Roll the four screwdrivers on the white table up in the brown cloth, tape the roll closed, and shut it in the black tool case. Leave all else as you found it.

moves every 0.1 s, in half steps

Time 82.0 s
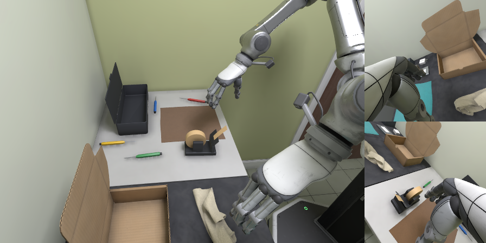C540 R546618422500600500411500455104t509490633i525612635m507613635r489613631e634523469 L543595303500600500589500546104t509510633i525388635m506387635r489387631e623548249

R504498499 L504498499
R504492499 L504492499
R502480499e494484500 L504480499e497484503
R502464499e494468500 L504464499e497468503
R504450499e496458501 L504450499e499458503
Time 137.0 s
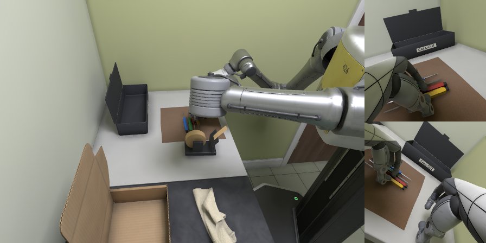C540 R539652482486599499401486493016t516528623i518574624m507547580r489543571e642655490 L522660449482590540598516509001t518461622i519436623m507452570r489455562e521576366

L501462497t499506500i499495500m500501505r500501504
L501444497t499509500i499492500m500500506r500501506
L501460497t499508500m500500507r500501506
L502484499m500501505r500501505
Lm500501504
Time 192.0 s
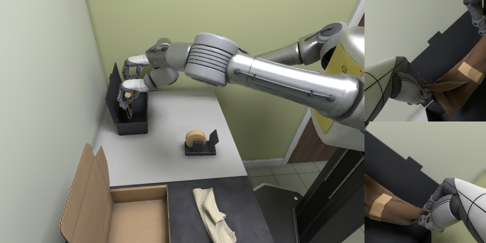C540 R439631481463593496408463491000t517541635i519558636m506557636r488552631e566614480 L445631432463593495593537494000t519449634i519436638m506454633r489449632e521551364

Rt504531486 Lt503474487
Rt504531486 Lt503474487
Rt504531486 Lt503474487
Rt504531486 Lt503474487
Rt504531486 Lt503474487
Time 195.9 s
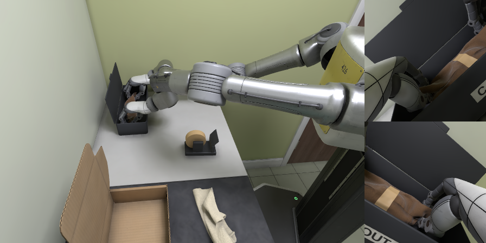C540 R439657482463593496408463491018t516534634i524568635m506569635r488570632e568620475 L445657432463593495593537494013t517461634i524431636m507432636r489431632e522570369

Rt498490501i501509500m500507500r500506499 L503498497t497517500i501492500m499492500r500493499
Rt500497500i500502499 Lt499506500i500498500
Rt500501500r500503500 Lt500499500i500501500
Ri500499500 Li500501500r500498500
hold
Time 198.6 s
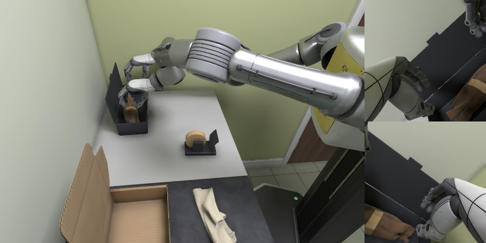C540 R445631482463593496408463491034t514525634i525576635m506576635r488576631e570619483 L450631433463593495593537494034t515474634i525424636m506424636r489424631e521548363

hold
L504496499
hold
R504496499 L504496499
hold
hold
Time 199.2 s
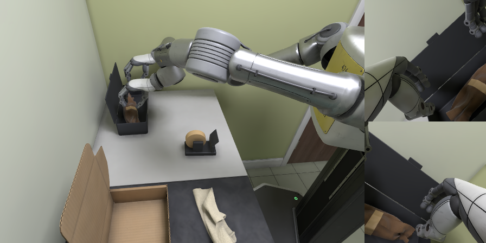C540 R445630482463593496408463491034t514525634i525576635m506576635r488576631e570619483 L451631433463593495593537494034t515474634i525424636m506424636r489424631e521548363

R494468468500498519500t500499500i500501500m500501500r500501500 L541484457501508496500
R486438437497498537500t500497500i500503500m500503500r500503500 L578472416501514491500
R487422420496498545500 L594464392503516489500
R486426423498498545500 L594466392500516487500
R480442437498500539500e495512464 L593468399500516487500e513438391
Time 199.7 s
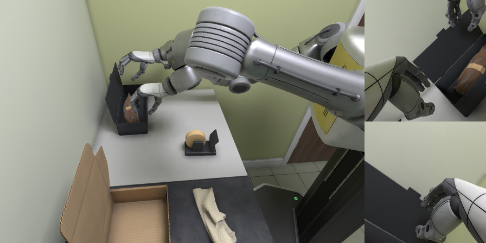C540 R441616468438578493423437491040t514523634i525579635m506579635r488579631e572626475 L469625414469595500594531484034t515474634i525424636m506424636r489424631e521532340

R473456450498500532500e488500470 L592470401500516485500
R469468462497498524500 L592470401500516485500
R465480469497498516500 L592468399500516485500
R462492481499500509500 L593468399500516485500
R463500491 L589470404500514487500e552468387
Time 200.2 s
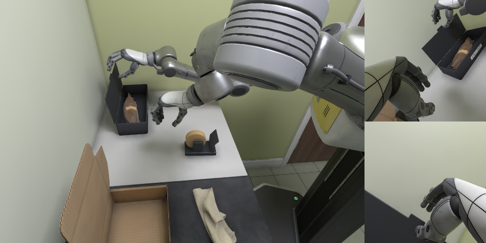C540 R431608458424565491436424492040t514523634i525579635m506579635r488579631e567623467 L494617388480598505593521470034t515474634i525424636m506424636r489424631e530520308

R478502497 L557482442499508492500
L522492483
hold
hold
hold
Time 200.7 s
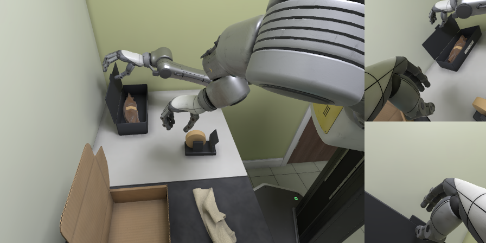C540 R427609458424565491436424492040t514523634i525579635m506579635r488579631e565621466 L501615381483598506592518466034t515474634i525424636m506424636r489424631e535517299

hold
L503498497
hold
hold
L503500501
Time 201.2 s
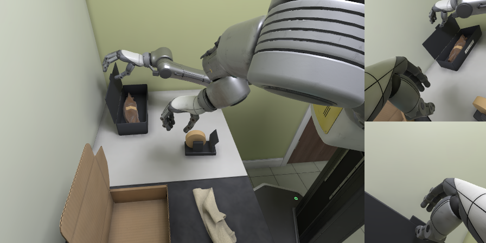C540 R427609458424565491436424492040t514523634i525579635m506579635r488579631e565621466 L501615380484598506592518466034t515474634i525424636m506424636r489424631e535517299

hold
hold
R503514501
R503532501
R507538502
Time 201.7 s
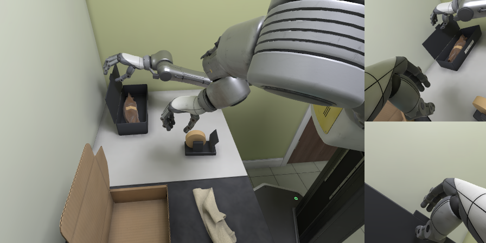C540 R428613458424565491436424492040t514523634i525579635m506579635r488579631e566622465 L501615380484598506592518466034t515474634i525424636m506424636r489424631e535517299

R516534503
R533526504
R548516506501500497500
R561512508501500496500
R568514510500500494500
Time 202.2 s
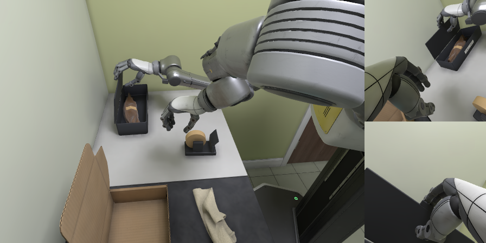C540 R439620459425566492434425492040t514523634i525579635m506579635r488579631e574631467 L501615380484598506592518466034t515474634i525424636m506424636r489424631e535517299

R568520510501500491500
R566528508501498489500e546528544
R559536506499498492500e545526542
R551542507t500501500e543528524
R539542504
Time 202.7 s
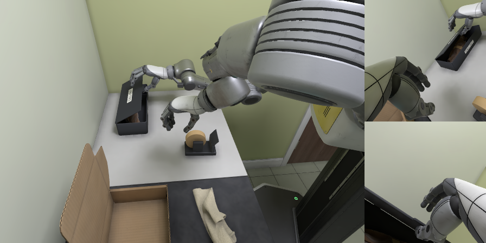C540 R454629462430570492430429491041t514522634i525579635m506579635r488579631e588641475 L501615380484598506592517466034t515474634i525424636m506424636r489424631e535517299

R533540504
R526538502
R521538502t500501500
R515534501
R509528501t500502499
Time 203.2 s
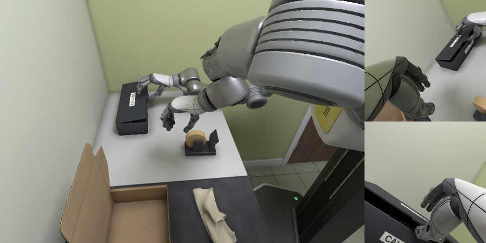C540 R459640462430570491430429491041t514522634i525579635m506579635r488579631e595647475 L501615380484598506592518466034t515474634i525424636m506424636r489424631e535517299

R507526502
R506526500
R506524500
R506526500t500499500
R504526501t500499501
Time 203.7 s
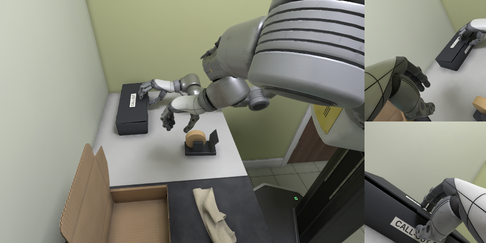C540 R461647462430571491430429491039t514524633i525579635m506579635r488579631e598649473 L501615380484598506592518466034t515474634i525424636m506424636r489424631e535517299

R504522501
Ri500499500
Rm500497500
Ri500497500m500495500
Ri500496500m500495500
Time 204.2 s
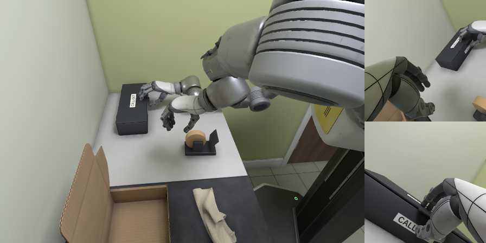C540 R461649462429570491431428491042t514523634i525580636m506581636r488579631e599650472 L501615380484598506592518466034t515474634i525424636m506424636r489424631e535517299

R501506502m500495500
Rm500494500
R500512500i500497499m500494499
R500516500i500497499
R501520502m500494499
